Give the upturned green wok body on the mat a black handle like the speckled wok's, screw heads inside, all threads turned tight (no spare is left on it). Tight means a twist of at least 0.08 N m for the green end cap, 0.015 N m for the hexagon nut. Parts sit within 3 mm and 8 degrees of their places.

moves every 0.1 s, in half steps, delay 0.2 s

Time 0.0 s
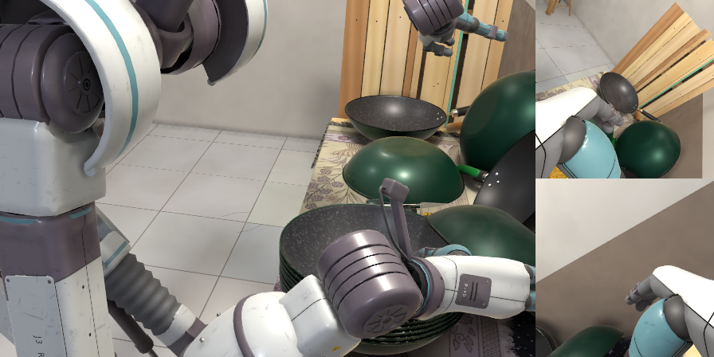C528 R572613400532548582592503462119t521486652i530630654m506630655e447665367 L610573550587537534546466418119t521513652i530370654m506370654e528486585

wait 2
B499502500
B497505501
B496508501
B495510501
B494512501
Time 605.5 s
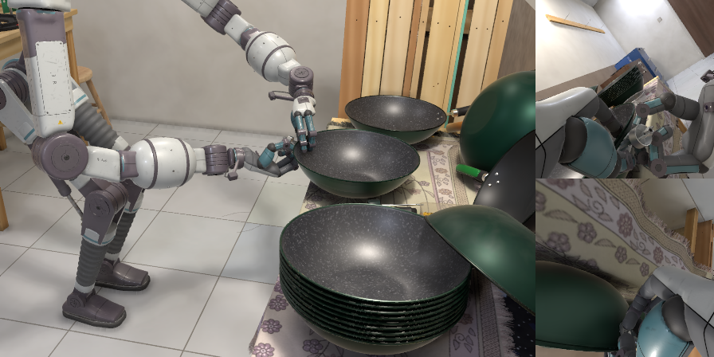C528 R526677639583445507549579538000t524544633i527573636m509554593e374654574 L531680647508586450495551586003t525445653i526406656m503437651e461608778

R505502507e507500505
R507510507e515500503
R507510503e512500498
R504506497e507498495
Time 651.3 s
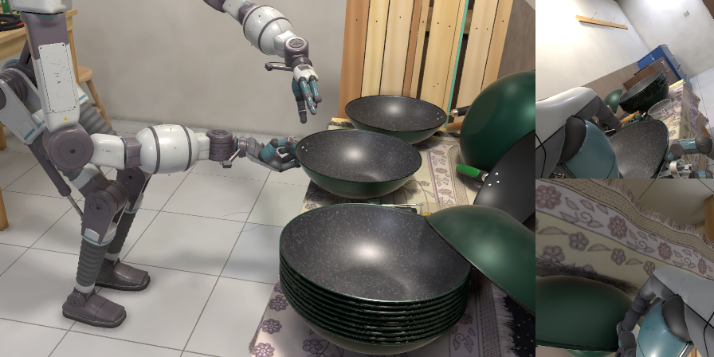C528 R529678640584450478554579528000t525546633i527569635m509555581e371658598 L534657657513584447481554582082t521512652i522372653m510448599e459592792

Lm499498496
L500500500502500502500t500499500i500502500
L505500493510498510500t500496501i500503501e527474495
L509498484520494520500t500492501i500505500e552456484
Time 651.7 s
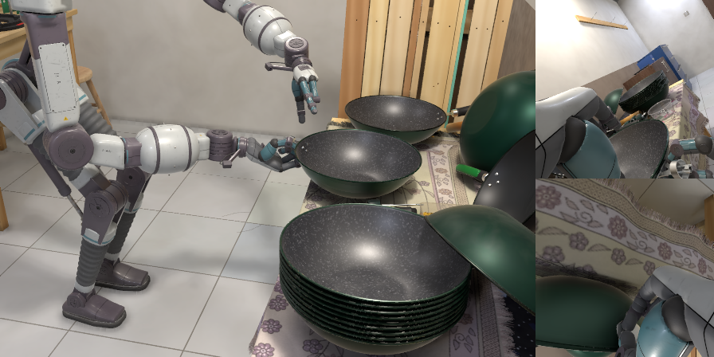C528 R529678640584450478554579528000t525547633i527569635m509555581e371658598 L534657657511585449480552583081t522512652i522377655m508446593e460591792

L512498479525494525500t500490501i500506500e560452476
L512498479527494525500t500489500i500508499e557462470
L513500481527494525500t499489500i499504498e555468467
L513500481527492525500t499489500
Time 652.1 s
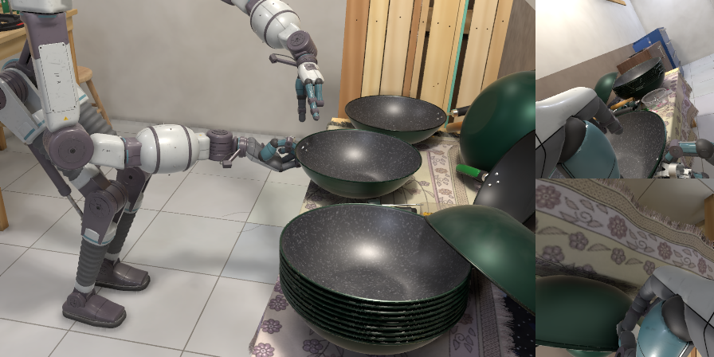C528 R529678640584450478554579528000t525547633i527569635m509555581e372658599 L536658654499593464470535589066t522502653i522386657m508445593e471583787

L513498481527492525500t500489500i500503499
L512500479527492525500t500490496i500507500
L513502481527494525500t501489489i500510496
L513502481527494525500t502490484i501511490
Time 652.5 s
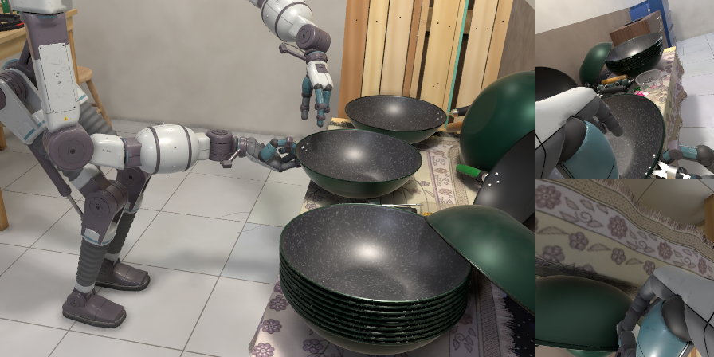C528 R529678640584450478554579528000t525547633i527569635m509555581e371658599 L538658651483597482461510592050t521489653i521391655m508445593e483577778

L513500481527494525500t502492485i502510485
L512502479527494525500t502494490i503509485
L512502479527494523500t501493495i503509490
L513504481527492523500t500491498i502509496e545482428
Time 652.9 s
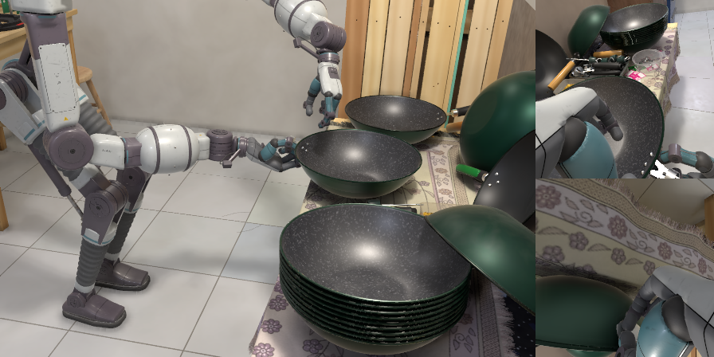C528 R529678640584450478554579528000t525547633i527569635m509555581e371658599 L540658648465594501457483589031t524477635i524406640m508445593e493575765

L515504481527492525500t500490499i501510499
L515504481527494525500t500494500i501510500
L510506480527494525500i501510500
L513506481527494523500t500496500i501505500
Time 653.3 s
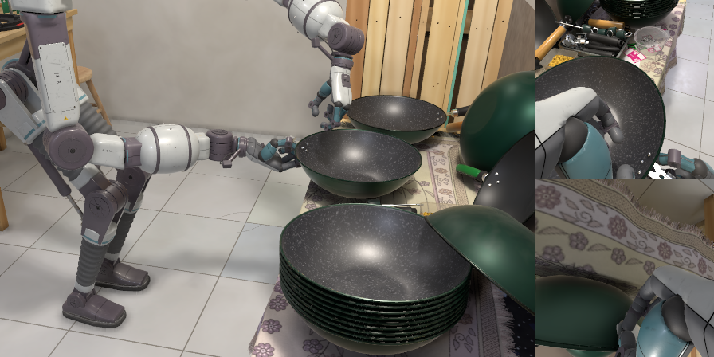C528 R529678640584450478554579528000t525547633i527569635m509555581e372658599 L542659644445582518459455579014t524466634i526419636m508445593e501572749

L513506481527494523500t500493500i500505500
L513506481527494523500t500501499i500502499
L513508481527494523500t500502499i500505499m500500498
L511510484525494524500t500502500i500501500m501500500
